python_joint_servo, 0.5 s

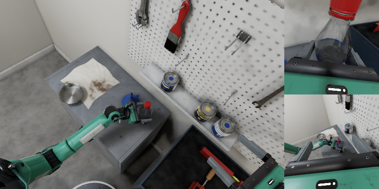R joints 63 38 -22 108 -76 75 -13, 569 -134 617, 21 92 -32, 97 -24 -5, 110. L joints 8 12 -6 96 -130 40 -39, 681 183 128, 80 -49 -33, -52 -85 0, 89. Torso joints 863. Camera 306 2 1090, 40 26 -88, 69 -71 11
right.servo_j([1.096, 0.662, -0.380, 1.891, -1.329, 1.310, -0.223])
right.gripper.move(0.110)
left.servo_j([0.146, 0.202, -0.108, 1.670, -2.276, 0.692, -0.678])
left.gripper.move(0.089)
torso.move(0.863)

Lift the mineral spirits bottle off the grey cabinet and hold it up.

left.servo_j([0.145, 0.204, -0.118, 1.638, -2.251, 0.664, -0.708])
left.gripper.move(0.080)
